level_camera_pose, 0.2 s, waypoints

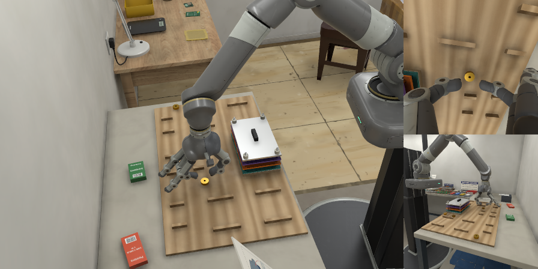R -58 919 885, -2 100 0, -97 -2 -22, 34, tips 0 -30 158, 30 116 165, 0 28 160, -30 125 157. Base. Camera 966, -4 65 76, 100 7 0
R485730471498600500403498478034t500500500i500500500m500500500r500500500 B500500500

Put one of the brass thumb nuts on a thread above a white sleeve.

R485730471498600500403498478035i500505495
